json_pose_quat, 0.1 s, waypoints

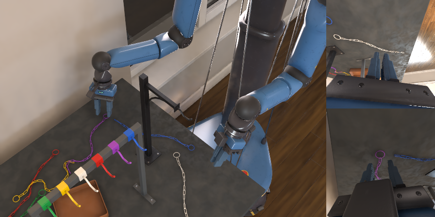R 449 -397 42, 29 9 -95, -31 95 0, 35. L 487 98 144, 46 -15 -88, 57 81 16, 10. Camera 1140 275 1292, -52 -30 -80, -50 87 0
{"right": {"position": [0.449, -0.397, 0.042], "rotation": [0.153, -0.154, 0.976, 0.024], "gripper": 0.035}, "left": {"position": [0.487, 0.098, 0.144], "rotation": [0.248, 0.312, 0.917, 0.002], "gripper": 0.010}}

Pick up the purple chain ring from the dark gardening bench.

{"right": {"position": [0.448, -0.397, 0.033], "rotation": [0.157, -0.151, 0.976, 0.024]}, "left": {"rotation": [0.247, 0.316, 0.916, 0.007]}}
